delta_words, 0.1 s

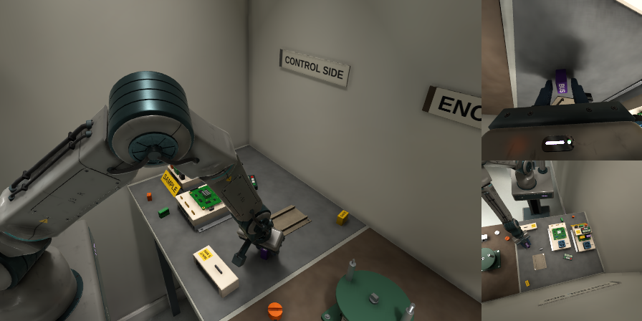R 60 646 568, 21 91 37, -87 0 50, 37. Camera 670, -1 53 85, 100 2 0

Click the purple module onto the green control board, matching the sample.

R right 0 tipaway 0 close 37
